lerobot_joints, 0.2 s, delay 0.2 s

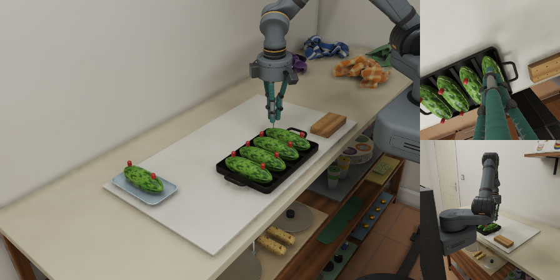R joints 41 -81 35 103 -16 51 7, 473 125 102, 1 -4 -100, 37 -93 4, 11. Torso joints 812. Base. Camera -146 1034 671, 61 -61 -51, -73 -68 -6
{"j1.pos": 41.4, "j2.pos": -80.9, "j3.pos": 34.8, "j4.pos": 102.5, "j5.pos": -16.4, "j6.pos": 50.6, "j7.pos": 6.6, "grip.pos": 8, "t1.pos": 812.0, "forward.pos": 0.0, "left.pos": 0.0, "turn_left.pos": 0.0}

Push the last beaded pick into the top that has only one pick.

{"j1.pos": 41.8, "j2.pos": -81.4, "j3.pos": 36.1, "j4.pos": 102.9, "j5.pos": -15.9, "j6.pos": 48.6, "j7.pos": 7.5, "grip.pos": 6, "t1.pos": 812.0, "forward.pos": 0.0, "left.pos": 0.0, "turn_left.pos": 0.0}
